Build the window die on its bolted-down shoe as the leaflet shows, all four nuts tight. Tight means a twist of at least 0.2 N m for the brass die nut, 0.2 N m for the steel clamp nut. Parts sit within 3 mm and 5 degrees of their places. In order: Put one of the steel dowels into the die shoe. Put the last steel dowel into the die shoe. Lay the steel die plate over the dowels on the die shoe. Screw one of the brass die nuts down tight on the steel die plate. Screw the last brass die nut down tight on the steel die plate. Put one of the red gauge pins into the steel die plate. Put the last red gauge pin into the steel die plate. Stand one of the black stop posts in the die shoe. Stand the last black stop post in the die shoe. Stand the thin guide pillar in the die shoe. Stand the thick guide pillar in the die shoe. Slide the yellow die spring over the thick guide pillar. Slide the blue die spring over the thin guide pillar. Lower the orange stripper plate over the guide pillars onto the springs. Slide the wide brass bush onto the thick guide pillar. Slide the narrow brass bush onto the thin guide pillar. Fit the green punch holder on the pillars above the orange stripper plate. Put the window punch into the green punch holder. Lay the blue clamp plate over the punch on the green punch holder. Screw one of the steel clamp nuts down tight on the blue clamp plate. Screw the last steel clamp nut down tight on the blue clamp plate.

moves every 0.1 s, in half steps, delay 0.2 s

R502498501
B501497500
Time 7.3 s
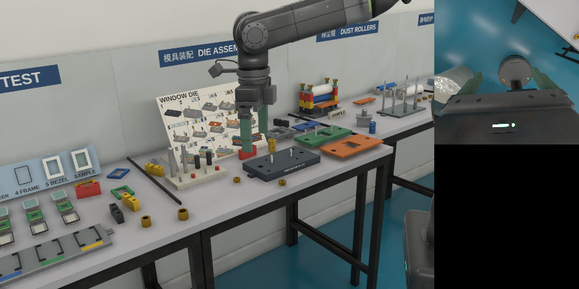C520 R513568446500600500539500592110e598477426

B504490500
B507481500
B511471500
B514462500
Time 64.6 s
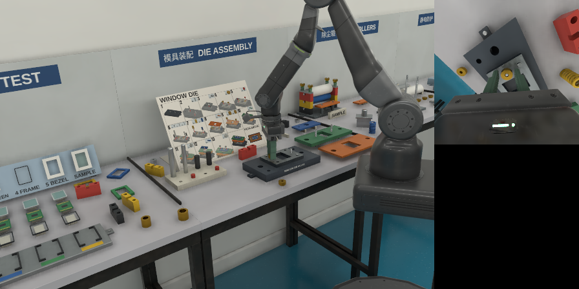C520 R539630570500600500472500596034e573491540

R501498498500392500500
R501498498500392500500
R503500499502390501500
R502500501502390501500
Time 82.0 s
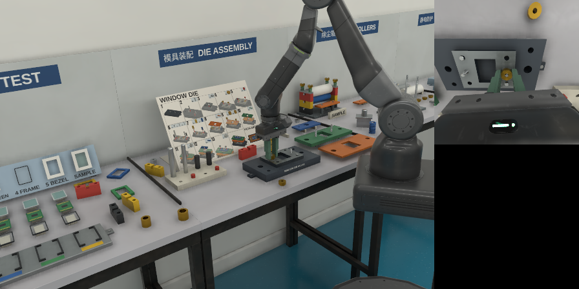C520 R539631571501600500420501441023e572491540

R501498498500602500500
R501498498500604500500
R501498498500604500500
R501498498500604500500
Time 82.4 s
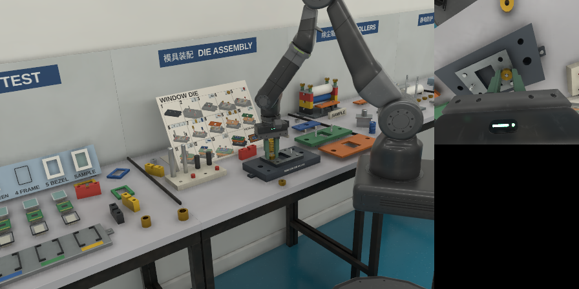C520 R539631571501600500400501499023e572491540

R501498498500604500500
R501498498500604500500
R501498498500604500500
R501498498500604500500
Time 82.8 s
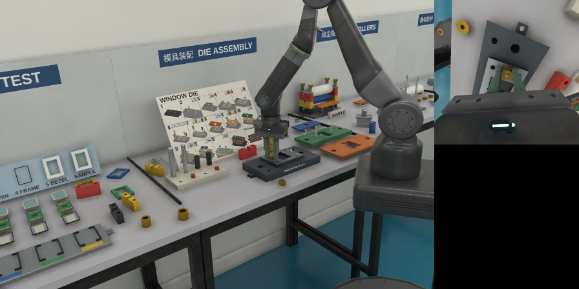C520 R539631571500600500429501570023e572491540

R501498498500604500500
R501498498500604500500
R501498498500602500500
R501498498500602500500
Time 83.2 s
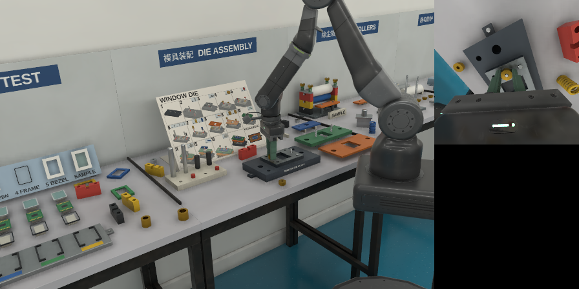C520 R539631571500600500500500600023e572491540

R501498498500604500500
R501498498500604500500
R501498498500604500500
R501498498500604500500
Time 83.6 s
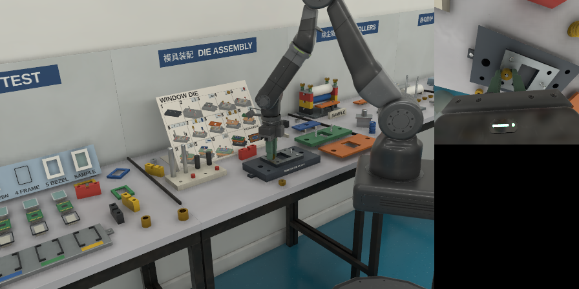C520 R539631571500600500571500571023e572491540

R501498498500604500500
R501498498500596500500
R501498498500560500500
R501498498500522500500
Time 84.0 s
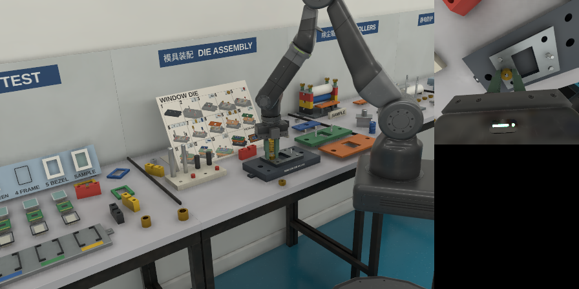C520 R539631571500600500600500500023e572491540

hold
hold
R501498498500502500511
hold
hold
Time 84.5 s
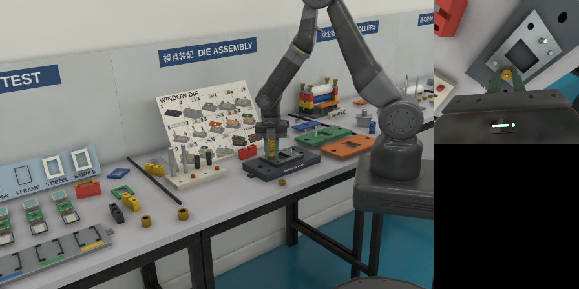C520 R539631570500600500599500483023e572491540

hold
hold
hold
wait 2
R503452497500498500500
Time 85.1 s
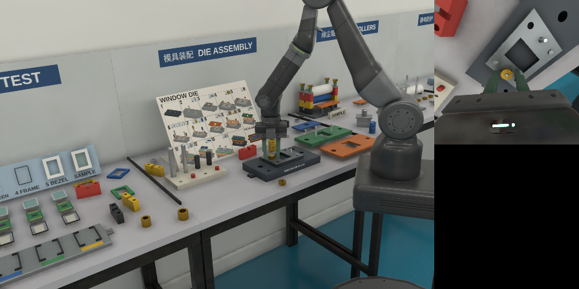C520 R539631570500600500598500483034e572491540

R504414489500494500503
R507428469499482502500
R507470451500468500505
R507500443500462500500
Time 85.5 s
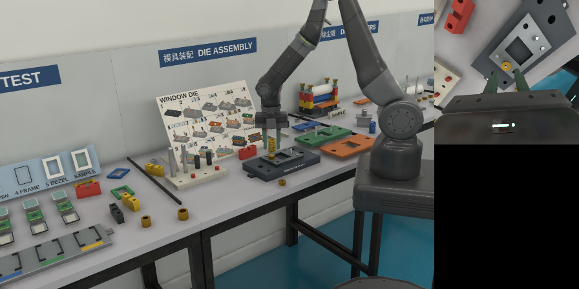C520 R540619567499600500599501489035e583485534

R508516441500462500500
R508522441500464500500
R508524441500464500505
R510524442498464499500
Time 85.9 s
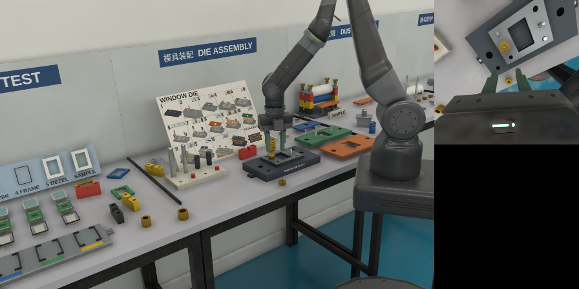C520 R541621555500600501598500518039e583484528

R509528444498464499500
R506538447500466500500
R506548453500470500500
R504544470500480500500
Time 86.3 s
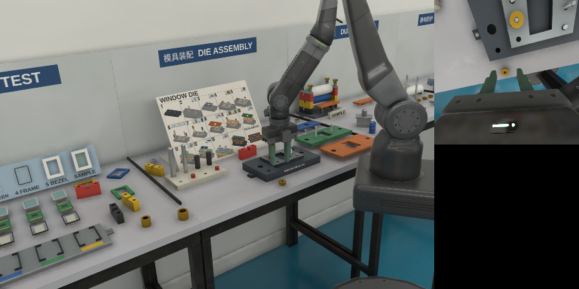C520 R543628542500600500590500544044e578486523

R504532489
R503516499497498501500
hold
R500500500500500500500
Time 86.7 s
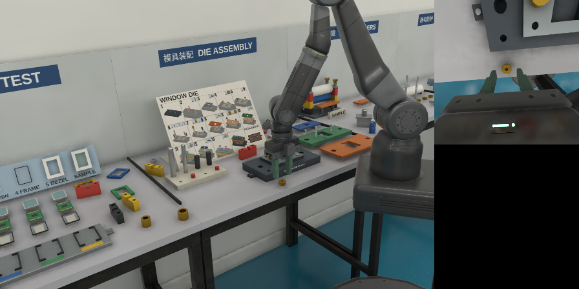C520 R543635538500600500585500552044e571490521

hold
hold
hold
R503514499
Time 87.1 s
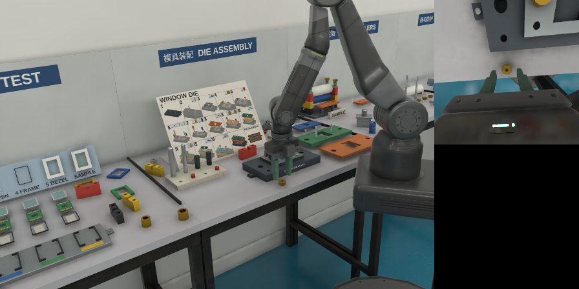C520 R543635538500600500585500552044e570490521

R501530498
R500532500
R502524501
R502514501
hold
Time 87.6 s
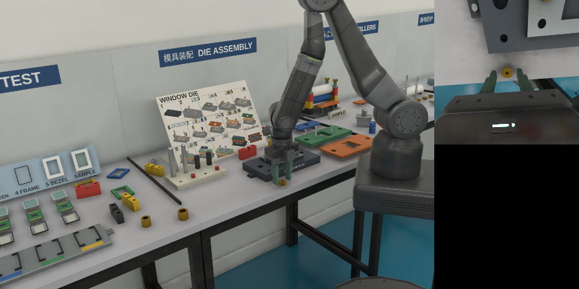C520 R543641538500600500585500552044e564494521

hold
R503498499500500500460
R503498499500500500460
R502498501499500502460
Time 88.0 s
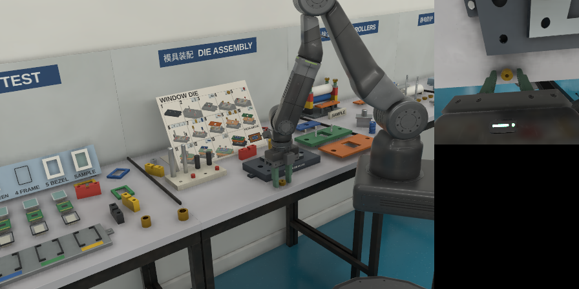C520 R543642538500600500585500552044e563495521

R502498501499500502470
R500500500500500500500
R500500500
hold
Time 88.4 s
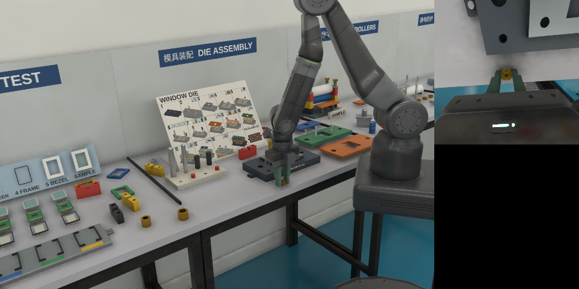C520 R543642538500600500585500552025e563495521

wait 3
R507462515500490500500
R513426530500480500500
R519428541500472500500
R521450548500468500500
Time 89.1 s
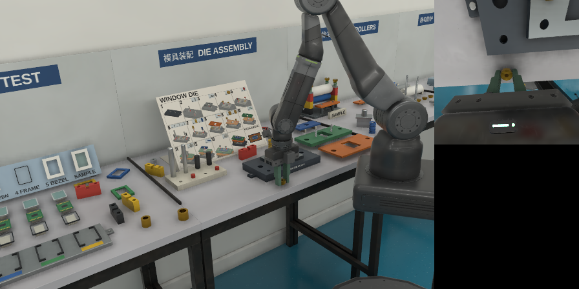C520 R544637540500600500583500556025e572489523

R519466554500466500500
R519472554502464501500
R522478552503464499500
R522480550501466498500
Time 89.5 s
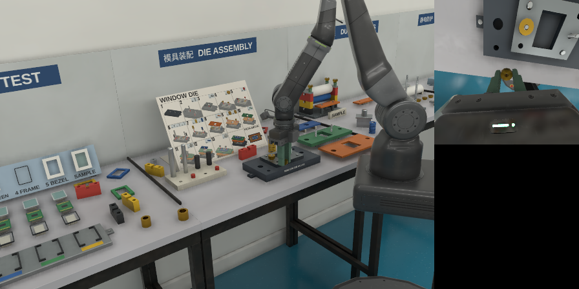C520 R548626551500600499566501575025e582484528

R520484552500466500500
R520484552500464500500
R520486552502464501500
R522490552502464501500
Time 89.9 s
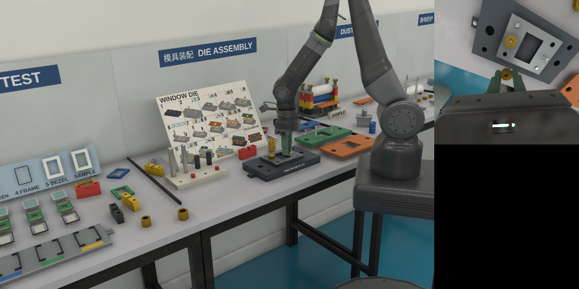C520 R552622562500600499544501590025e587483534

R522494550500466500500
R520496550501466498500
R520506550503466499500
R519518547502468501500
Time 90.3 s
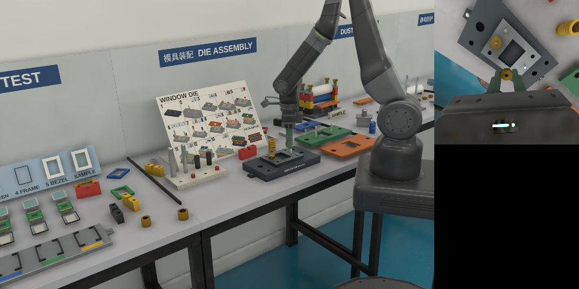C520 R557620574500600499518501598025e589483539

R512524532500478500500
R506524513500490500500
R501514503
hold
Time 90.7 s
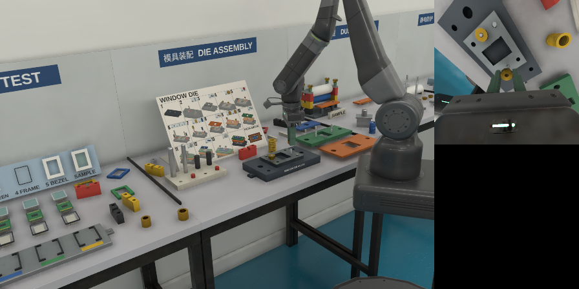C520 R560625583500600499498501600025e586486546

hold
hold
hold
R501504498
R501510498
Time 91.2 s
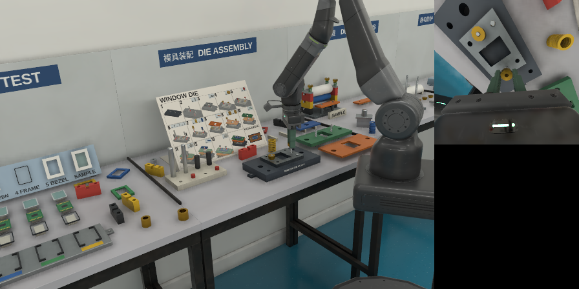C520 R560626583500600500498500600025e586486546

R501512498
R503510499
R503506499
hold
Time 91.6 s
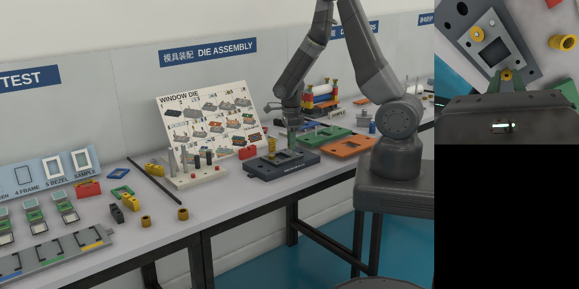C520 R560628583500600500498500600025e584487547

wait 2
R500506500
R500514500500506500500
R500510500500542500500
R501502498500582500500
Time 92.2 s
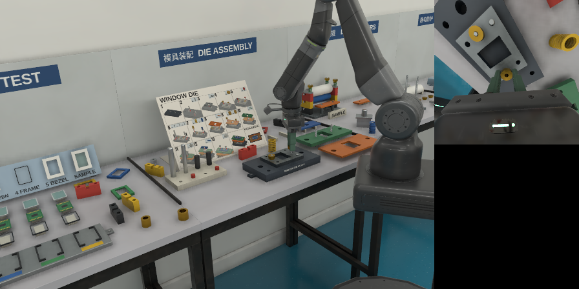C520 R560630583500600500499500600025e582488549

R500500500500600500500
R502500501500602500500
R502500501500602500500
R502500501501604498500
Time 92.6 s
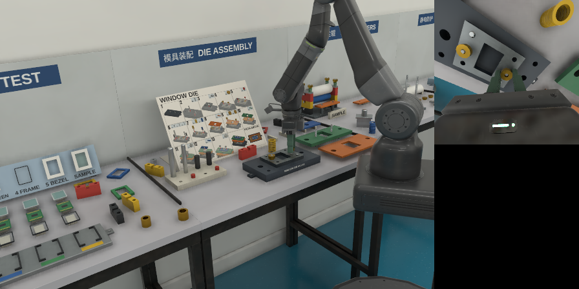C520 R560631582500600499556500583025e582489549

R502500501501604498500
R502500501500602500500
R504500501500602500500
R504500501501604498500
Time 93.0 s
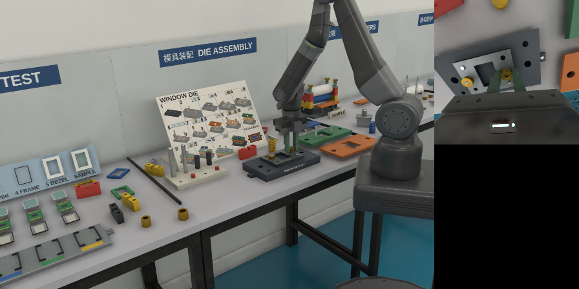C520 R560631582500600500598500519025e581489549

R504500501501604498500
R504500501500602500500
R504500501500602500500
R506500502501604498500
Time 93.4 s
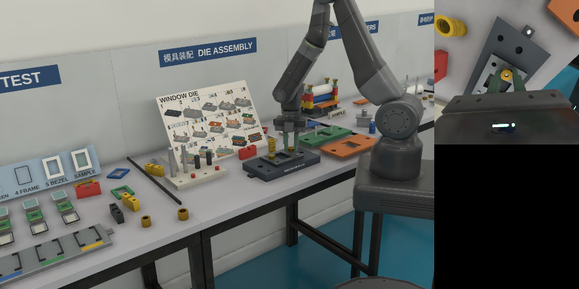C520 R559631582500600500583500444025e581489549

R506500500501604498500
R506500500501602498500
R506500500500602500500
R506500500500596500500
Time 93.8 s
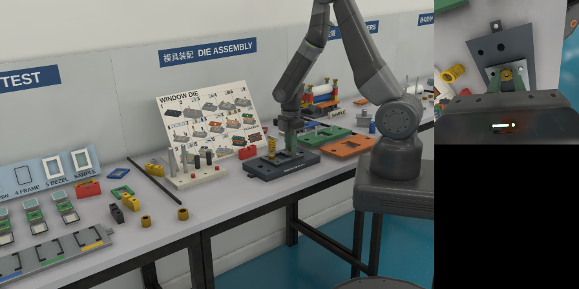C520 R559631583500600500519500402025e581489549

R506500500499560497500
hold
R507500498500504500500
hold
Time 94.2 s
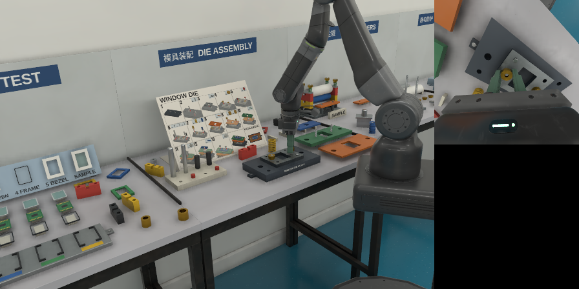C520 R559631583500600500465500406025e581489549

hold
R507500498499498497510
hold
hold
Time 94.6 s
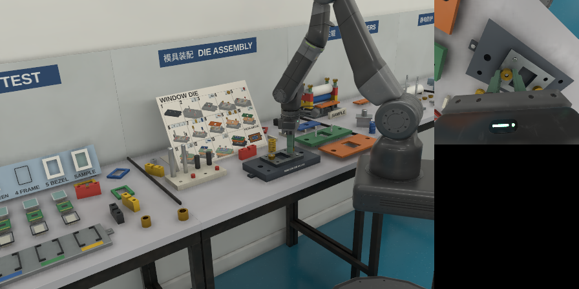C520 R559631583500600500464500407025e581489549

hold
hold
hold
hold
hold
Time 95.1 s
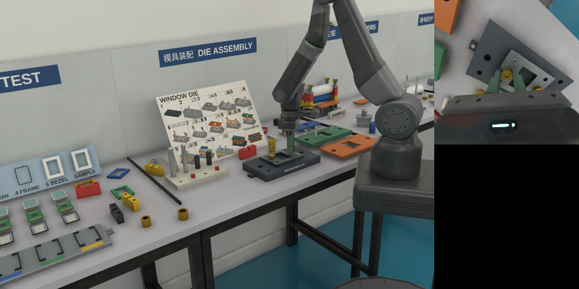C520 R560631583500600500464500407035e581489549

R500498500500498500500
R498494499502486501500
R499492497502470501500
R501494498500438500500
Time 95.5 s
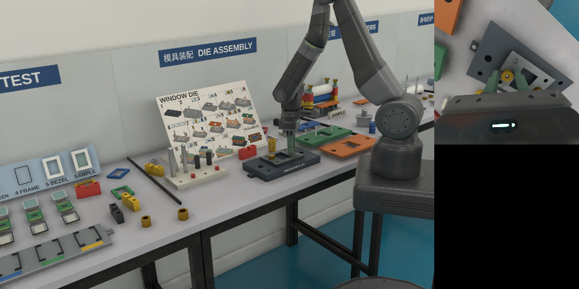C520 R560631583500600500468500405035e582489549

R500498500500410500500
R500500500500400500500
R501500498500398500500
R501498498500396500500
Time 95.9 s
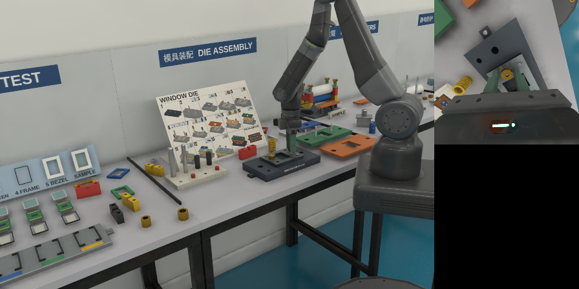C520 R559630583500600500527500404035e582488548

R503498499500396500500
R503500499500396500500
R501500498500398500500
R501498498500398500500
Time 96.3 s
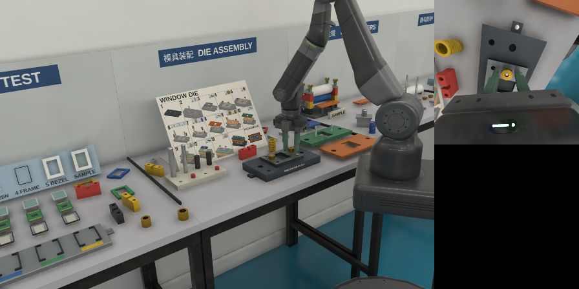C520 R560630583500600500588500452035e582488548

R501498498500396500500
R503500499500396500500
R502500501500396500500
R500498500500398500500
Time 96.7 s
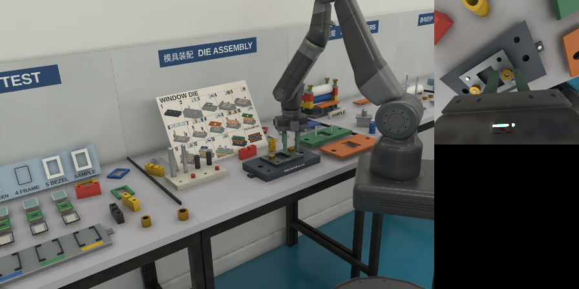C520 R560630583500600500596500528035e582488548

R501498498500398500500
R501500498500396500500
R503500499500396500500
R501498498500396500500
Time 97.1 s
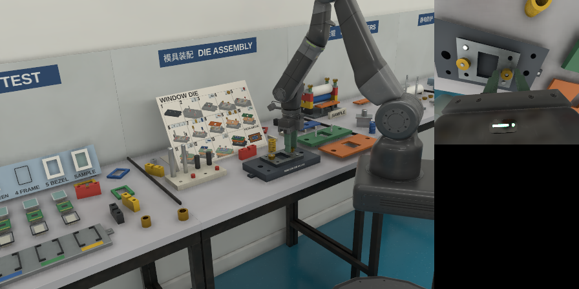C520 R560630583500600500548501588035e582488548

R501498498502396501500
R500500500502398501500
R502500501500398500500
R503498499500396500500
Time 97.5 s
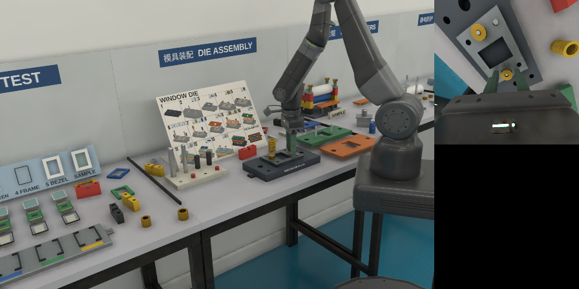C520 R559630583500600500471500596035e582488548

R501498498500396500500
R501498498502396501500
R501500498502398501500
R503500499500398500500
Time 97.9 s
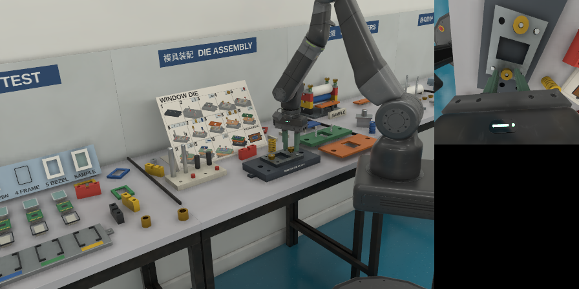C520 R560630583500600500412500547035e582488548

R502500501500404500500
R500498500500440500500
R501498498
hold
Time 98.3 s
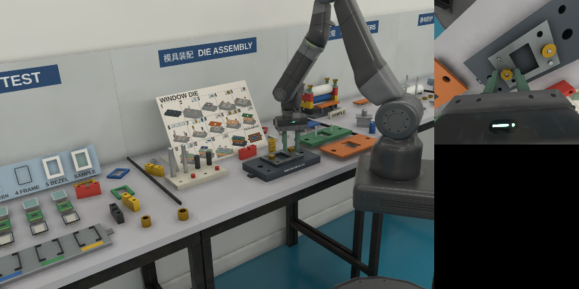C520 R560630583500600500401500485035e582488548

R501500498500500500465
hold
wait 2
R503498499
hold
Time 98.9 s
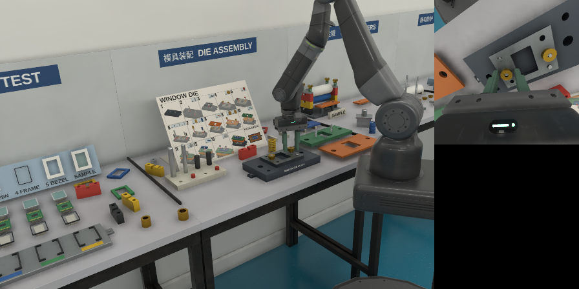C520 R560630583500600500401500483026e582488548

hold
hold
R500498500500544500500
R500498500500590500500
R500498500502604501500
